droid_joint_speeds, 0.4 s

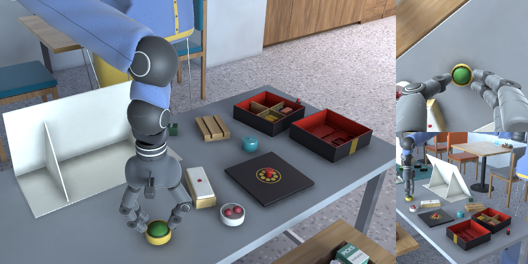R joints 104 51 -122 70 -73 15 -115, 859 -618 55, -1 1 -100, -73 -69 0, 43, tips 0 -34 177, 15 31 178, -15 32 178. Torso joints 634. Camera 1362 -987 653, -61 60 -52, 70 72 0

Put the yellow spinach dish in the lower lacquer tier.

[-0.01, 0.00, 0.00, 0.00, 0.01, 0.00, 0.00, 0.72, 0.000, 0.000, 0.000, 0.000, 0.000, 0.000, 0.000, 0.000, 0.000, 0.000]
